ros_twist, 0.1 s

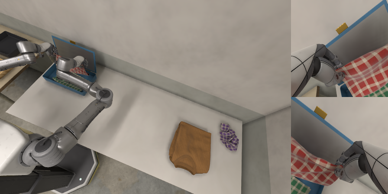R 700 50 1054, 17 0 -98, 98 -1 17, 0, tips 18 47 132, 25 61 135, 6 60 134, -11 57 131. L 704 303 1053, 17 0 -98, -98 1 -17, 0, tips 18 -46 132, 25 -62 136, 7 -62 135, -11 -56 131. Base. Camera 146 -574 1982, 48 6 -87, 35 -93 14

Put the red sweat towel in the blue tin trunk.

right_twist: {linear: {x: 0.000, y: 0.000, z: 0.000}, angular: {x: 0.00, y: 0.00, z: 0.00}}
right_gripper: {position: 0.000}
right_thumb: {thumb_x: 0.000, thumb_y: 0.000, thumb_z: 0.000}
right_index: {index_x: 0.000, index_y: 0.000, index_z: 0.000}
right_middle: {middle_x: 0.000, middle_y: 0.000, middle_z: 0.000}
right_ring: {ring_x: 0.000, ring_y: 0.000, ring_z: 0.000}
left_twist: {linear: {x: 0.000, y: 0.000, z: 0.000}, angular: {x: 0.00, y: 0.00, z: 0.00}}
left_gripper: {position: 0.000}
left_thumb: {thumb_x: 0.000, thumb_y: 0.000, thumb_z: 0.000}
left_index: {index_x: 0.000, index_y: 0.000, index_z: 0.000}
left_middle: {middle_x: 0.000, middle_y: 0.000, middle_z: 0.000}
left_ring: {ring_x: 0.000, ring_y: 0.000, ring_z: 0.000}
cmd_vel: {linear: {x: 0.014, y: 0.091}, angular: {z: -0.01}}
